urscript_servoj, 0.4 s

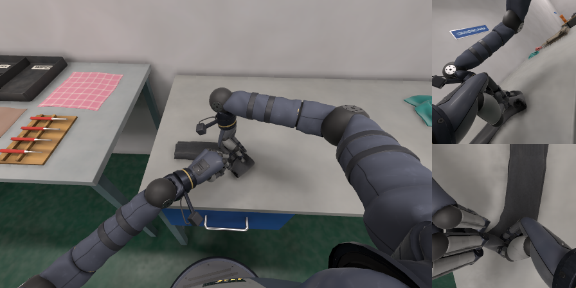R joints 69 28 -84 83 77 -102 18, 454 -170 829, -65 -50 -57, 45 35 -82, 3, tips 15 34 125, 21 52 126, 4 52 125, -13 47 122, -28 49 109. L joints 19 23 -56 115 33 -26 -3, 414 -115 866, 30 -60 -75, -33 67 -67, 0, tips 21 -44 80, 17 -48 125, 6 -43 74, -10 -40 66, -22 -38 60. Torso joints 670. Base. Head -12 52. Camera 124 -15 1374, 60 -13 -79, -21 -98 0
servoj([1.2002, 0.4904, -1.4576, 1.4553, 1.3520, -1.7716, 0.3132]) # right
rq_move(246) # right
set_thumb([0.015, 0.034, 0.125]) # right
set_index([0.021, 0.052, 0.126]) # right
set_middle([0.004, 0.052, 0.125]) # right
set_ring([-0.013, 0.047, 0.122]) # right
set_little([-0.028, 0.049, 0.109]) # right
servoj([0.3344, 0.4094, -0.9740, 2.0033, 0.5740, -0.4470, -0.0542]) # left
rq_move(255) # left
set_thumb([0.021, -0.044, 0.080]) # left
set_index([0.017, -0.048, 0.125]) # left
set_middle([0.006, -0.043, 0.074]) # left
set_ring([-0.010, -0.040, 0.066]) # left
set_little([-0.022, -0.038, 0.060]) # left
set_torso([0.670])
set_base([0.000, 0.000, 0.0000])
set_head([-0.2086, 0.9066])

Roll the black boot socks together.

rq_move(255) # right
set_thumb([0.016, 0.053, 0.119]) # right
set_index([0.020, 0.043, 0.122]) # right
set_middle([0.004, 0.048, 0.123]) # right
set_little([-0.027, 0.049, 0.109]) # right
servoj([0.3430, 0.3767, -0.9818, 1.9700, 0.5654, -0.4453, -0.0581]) # left
set_thumb([0.021, -0.045, 0.080]) # left
set_index([0.017, -0.048, 0.124]) # left
set_little([-0.023, -0.038, 0.060]) # left
set_base([0.000, 0.000, 0.0005])
set_head([-0.2070, 0.9062])
